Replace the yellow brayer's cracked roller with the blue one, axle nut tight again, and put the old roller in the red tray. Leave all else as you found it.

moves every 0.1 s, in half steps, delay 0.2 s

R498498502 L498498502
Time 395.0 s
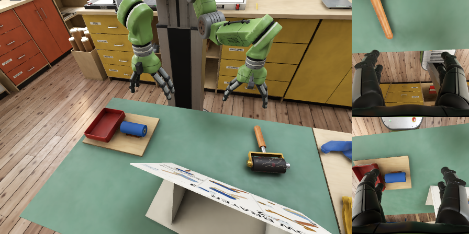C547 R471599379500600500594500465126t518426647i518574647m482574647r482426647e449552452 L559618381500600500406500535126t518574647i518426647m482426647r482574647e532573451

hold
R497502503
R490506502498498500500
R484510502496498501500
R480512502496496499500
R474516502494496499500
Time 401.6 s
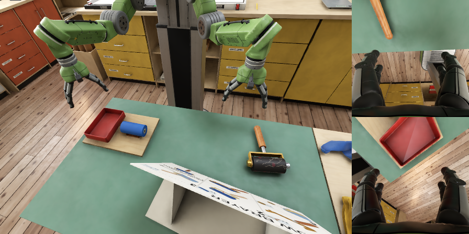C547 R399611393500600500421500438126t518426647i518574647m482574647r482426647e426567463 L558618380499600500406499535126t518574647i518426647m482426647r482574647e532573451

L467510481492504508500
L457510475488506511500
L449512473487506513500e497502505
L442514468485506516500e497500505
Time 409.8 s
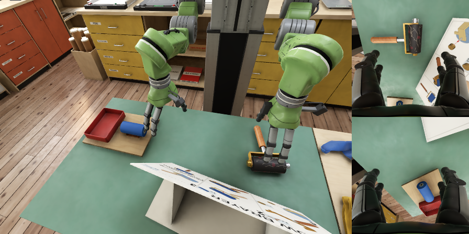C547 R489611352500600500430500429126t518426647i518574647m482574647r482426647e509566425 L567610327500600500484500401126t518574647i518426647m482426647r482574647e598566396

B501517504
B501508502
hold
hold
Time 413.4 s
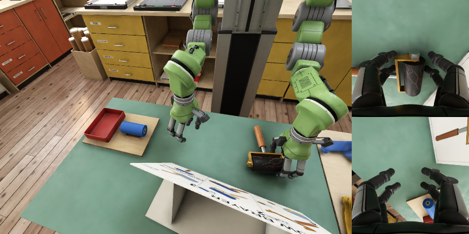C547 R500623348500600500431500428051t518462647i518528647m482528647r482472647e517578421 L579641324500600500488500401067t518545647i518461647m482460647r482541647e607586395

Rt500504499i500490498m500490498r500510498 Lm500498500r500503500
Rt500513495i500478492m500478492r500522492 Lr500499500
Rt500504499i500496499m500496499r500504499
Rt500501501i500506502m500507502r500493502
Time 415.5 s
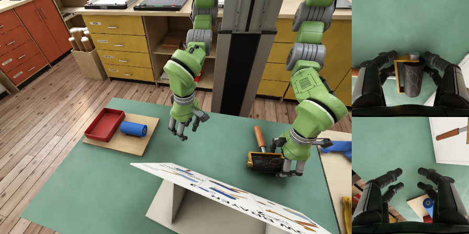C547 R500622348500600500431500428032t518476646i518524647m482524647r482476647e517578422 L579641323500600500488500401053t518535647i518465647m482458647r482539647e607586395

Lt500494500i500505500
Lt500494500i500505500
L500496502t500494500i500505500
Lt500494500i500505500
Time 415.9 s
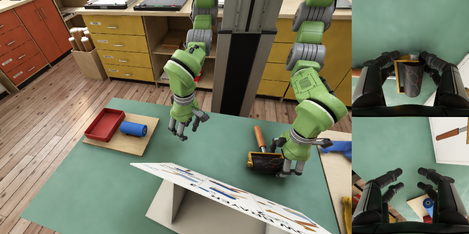C547 R500622348500600500431500428032t518476646i518524647m482524647r482476647e517578422 L579641323500600500488500401041t518528647i518471647m482458647r482539647e607586395

Lt500494500i500505500
Lt500499500i500505500
Li500505500
Lt500501499i500505500m500500499
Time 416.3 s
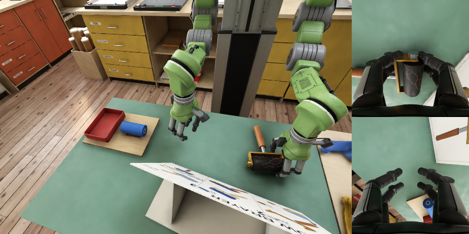C547 R500622348500600500431500428032t518476646i518524647m482524647r482476647e517578422 L579641323500600500488500401031t518524647i518477647m482457647r482539647e607586395

Li500505500m500500499
Li500505500m500501500
Li500505500m500500501
Li500505500
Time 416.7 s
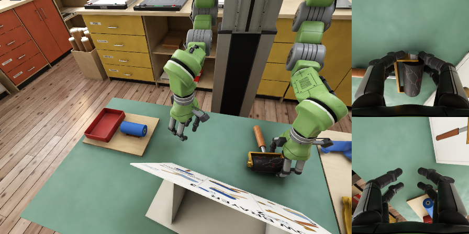C547 R500622348500600500431500428032t518476646i518524647m482524647r482476647e517578422 L579641323500600500488500401027t518525647i518482647m482457646r482539647e607586395

Li500505500
Li500505500
Li500505500
Li500506500
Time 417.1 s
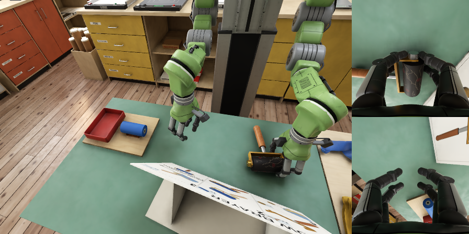C547 R500622348500600500431500428032t518476646i518524647m482524647r482476647e517578422 L579641323500600500488500401021t518525647i518488647m482457647r482539647e607586395

Lt500497499i500504498m500504499r500496499
Lt500492497i500511494m500512498r500487498
Lt500486496i500517491m500520497r500480497
Lt500485495i500519490m500520497r500479496
hold
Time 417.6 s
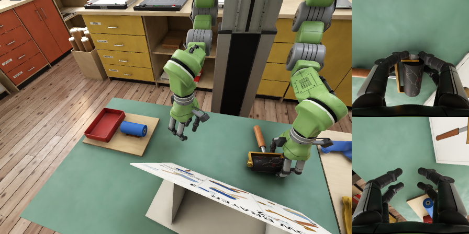C547 R500622348500600500431500428032t518476646i518524647m482524647r482476647e517578422 L579641323500600500488500401018t518524646i518490646m482459646r482537646e607586395

Lt500487496r500481496
hold
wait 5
R523502509497500503500 L495496505500508500500
R545506519495500505500 L488496509500518500500
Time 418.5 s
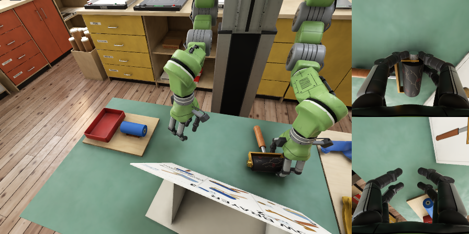C547 R500622348500600500431500428032t518476646i518524647m482524647r482476647e517578422 L579641323500600500488500401016t518523646i518490646m482460646r482536646e607586395

R565510526493500506500 L482498512500526500500
R577512532492500508500 L481498515500532500500
R581512533492500508500 L479496515500534502500
R583514533492500508500 L479496515500534502500
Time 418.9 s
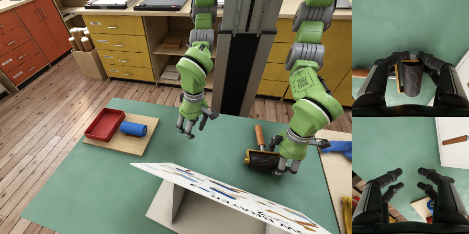C547 R510624352496600496431494428032t518476646i518524647m482524647r482476647e523581431 L576641325500600500474500403016t518523646i518490646m482460646r482536646e606586396

R582516529490500508500 L478498513498534500500
R583518524490500508500e512518534 L479498515500534500500
R580520511488500509500e510518516 L479498515500532500500
R575526496488500511500e512518499 L480498513500532500500e496500501
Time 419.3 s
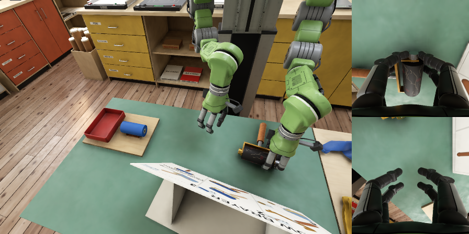C547 R528627358488599488432484429032t518476646i518524647m482524647r482476647e526584441 L571641328500600500450500413016t518523646i518490646m482460646r482536646e605585397

R558524483490500508500 L484496510500526500500e494490501
R536520480491500506500 L488498509500518500500e496490501
R519512485493500504500e505504493 L494498508500512500500e498498500
R507504494e503506495 Le500500500
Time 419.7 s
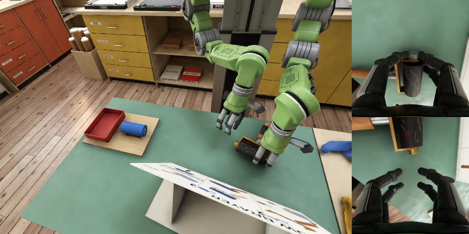C547 R542632356481596481433473430032t518476646i518524647m482524647r482476647e529587439 L567640330500600500433500425016t518523646i518490646m482460646r482536646e604584398

hold
R500498502 Li500518492
hold
hold
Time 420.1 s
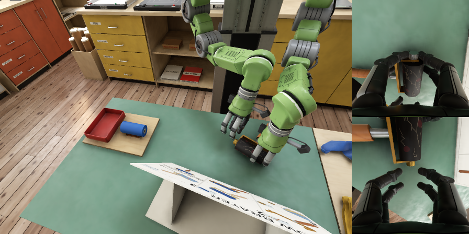C547 R544634354480596479434471431032t518476646i518524647m482524647r482476647e529588439 L567641331500600500431500428016t518523646i518490646m482460646r482536646e604584398

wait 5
R498502498507500494500
R495504497514500489500
R494506493520500481500
R492508492525500476500
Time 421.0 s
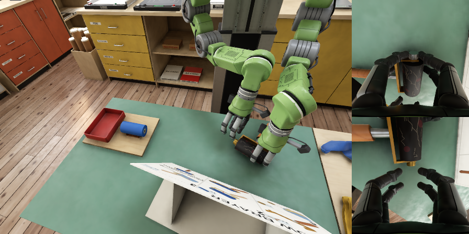C547 R543634354483597482433475430032t518476646i518524647m482524647r482476647e529587436 L567641331500600500431500428016t518523646i518490646m482460646r482536646e604584398

R492508490527500474500
R492508490525498476500
R494508491525500476500
R494510493527500475500
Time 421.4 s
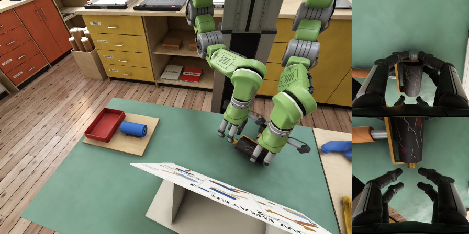C547 R542636352500600500431500428032t518476646i518524647m482524647r482476647e528583426 L567641330500600500431500428016t518523646i518490646m482460646r482536646e604584398

R495510495527500474500
R498510498525500474500
R498510498525500476500
R498510498525500476500
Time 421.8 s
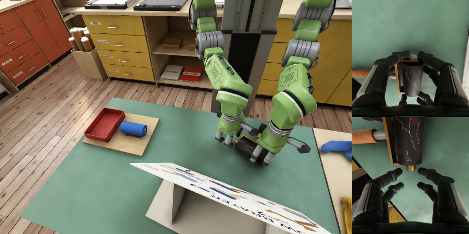C547 R542639351519596520434528430032t518476646i518524647m482524647r482476647e526578414 L567641330500600500431500428016t518523646i518490646m482460646r482536646e604584398

R500508498520500479500
R500506502513500487500
R500502502506500492500
hold
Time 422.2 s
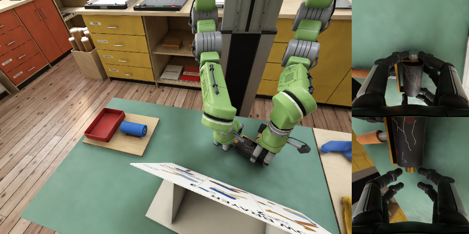C547 R542641351534587536441550437032t518476646i518524647m482524647r482476647e523574404 L567641330500600500431500428016t518523646i518490646m482460646r482536646e604584398

R500498502500502500500
hold
R498500502500500500500
hold
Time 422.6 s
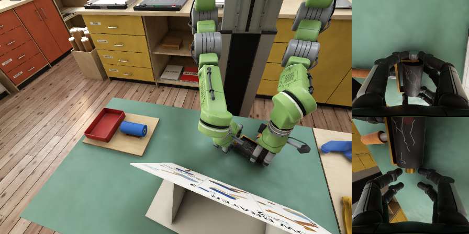C547 R542641351536585538441552438032t518476646i518524647m482524647r482476647e522573403 L567641330500600500431500428016t518523646i518490646m482460646r482536646e604584398

R500498502
hold
hold
hold
R502498500498494498500t500505500i500495500m500495500r500505500 Lt500479491i500528484m500531492r500469491
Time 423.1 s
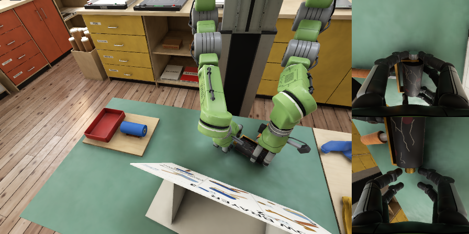C547 R542641351536585538441552438032t518476646i518524647m482524647r482476647e522573403 L567641330500600500431500428016t518523646i518490646m482460646r482536646e604584398

R504498499497490497500 Lt500471486i500538474m500544485r500457483
R502498500497494497500i500495500m500495500r500505500 Lt500470485i500538473m500545484r500456482
Rt500505500i500495500m500495500r500505500
Ri500495500m500495500r500505500 Lt500471486i500538473r500457483
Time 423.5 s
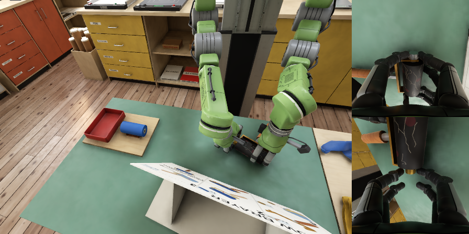C547 R542641350536585538445552435023t518481646i518520647m482520647r482480647e523573403 L567641330500600500431500428015t518522645i518491646m482461646r482535646e604584398

Rt500504500i500495500m500495500r500505500
Rt500499500i500500499m500495500r500505500
Rt500499500i500500499m500495500r500505500
Rt500507498i500489497m500492497r500508497
